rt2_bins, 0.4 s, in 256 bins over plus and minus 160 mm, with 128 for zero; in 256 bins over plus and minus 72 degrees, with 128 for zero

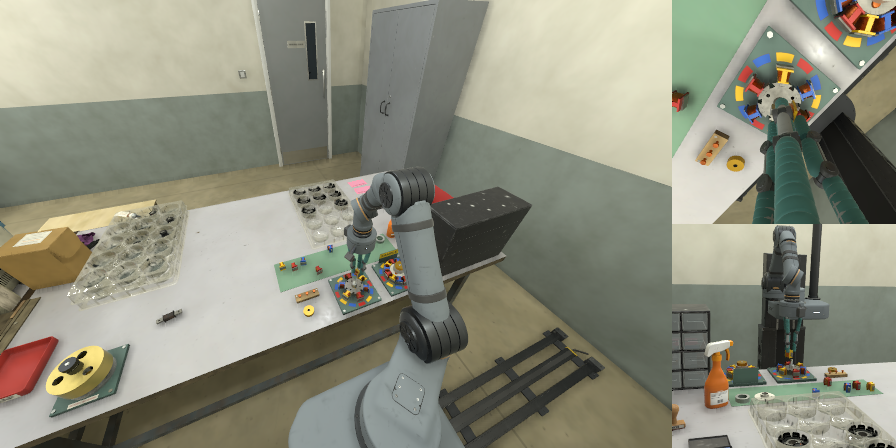R 509 -149 123, 1 0 -100, -16 -99 0, 22. Base. Camera 19 138 821, 71 -28 -64, -37 -93 0

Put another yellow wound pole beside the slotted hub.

0 93 122 107 127 128 142 255 128 128 128
